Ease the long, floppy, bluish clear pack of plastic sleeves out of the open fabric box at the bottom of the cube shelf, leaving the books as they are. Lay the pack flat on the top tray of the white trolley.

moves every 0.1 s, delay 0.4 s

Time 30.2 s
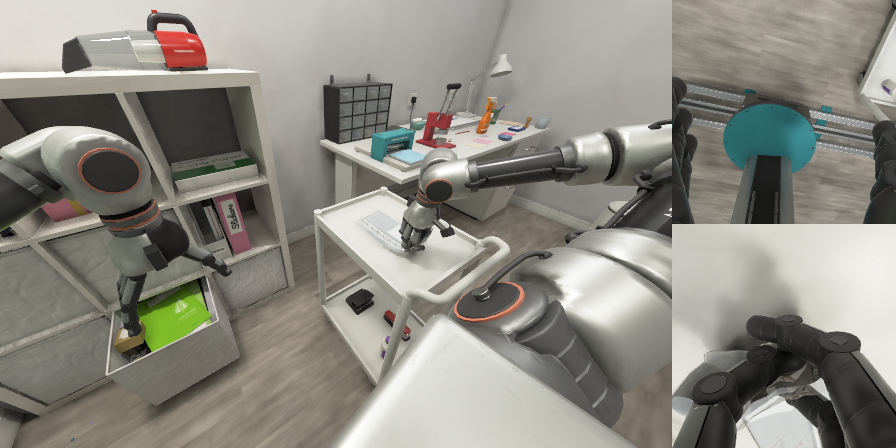C537 R554608371497600507410500456000t500506636i523485639m500512651r477487640e621524318 L431585312500600500573500569126t500576645i523426647m500426647r477426647e381552251

hold
Rt500508496i500502501m500469486r500502501
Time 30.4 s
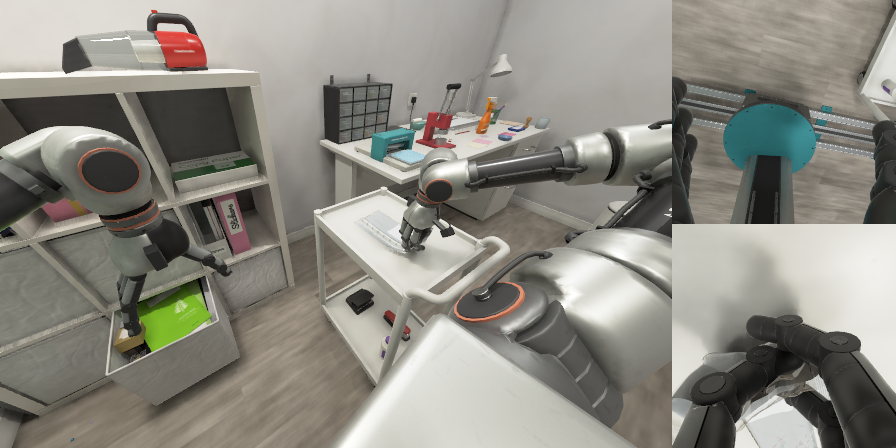C537 R554608371497600507410500456000t500506636i523485639m500517653r477487639e621524318 L431585312500600500573500569126t500576645i523426647m500426647r477426647e381552251

Rt500491505i500524510m500491495r500523509
Rt500464510i500551513m500520499r500551512
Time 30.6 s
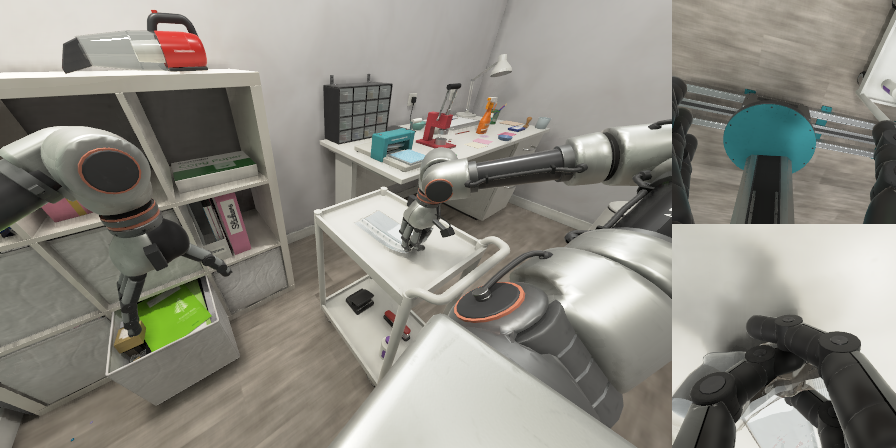C537 R554608371497600507410500456000t500504637i523485639m500517653r477486639e621524318 L431585312500600500573500569126t500576645i523426647m500426647r477426647e381552251

Rt500436507i500573506m500547495r500574506
Rt500438504m500551495r500564500
